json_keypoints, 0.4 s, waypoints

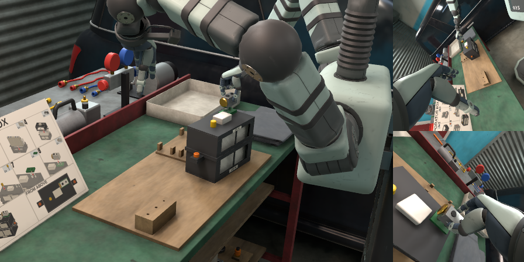R 414 -474 232, 1 -1 -100, 94 -34 1, 14, tips 13 21 104, 13 56 105, 6 38 53, -8 36 47. L 444 200 492, 0 -1 -100, -17 98 -1, 81, tips 13 10 103, 18 -89 104, 3 -89 105, -11 -90 102. Camera 63 1171 859, 24 -88 -41, -96 -29 6
{"right": {"points": [413.0, -473.3, 352.3, 398.4, -468.2, 232.1, 430.0, -479.8, 232.5], "thumb": [12.6, 20.8, 104.3], "index": [12.7, 56.0, 105.3], "middle": [5.5, 38.1, 52.6], "ring": [-8.1, 35.9, 47.1]}, "left": {"points": [443.9, 200.8, 612.1, 434.8, 249.2, 491.7, 452.3, 150.1, 492.6], "thumb": [12.6, 10.3, 103.3], "index": [17.7, -89.0, 104.3], "middle": [3.4, -89.5, 105.3], "ring": [-10.6, -90.1, 102.1]}}

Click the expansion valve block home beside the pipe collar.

{"right": {"points": [413.4, -473.4, 343.1, 407.1, -468.1, 222.9, 425.8, -475.0, 223.3], "thumb": [13.7, 35.0, 100.8], "index": [14.6, 43.0, 102.0], "middle": [5.5, 38.1, 52.5], "ring": [-8.1, 35.2, 47.8]}, "left": {"points": [443.6, 200.6, 612.2, 434.6, 249.0, 491.7, 452.1, 149.9, 492.7]}}
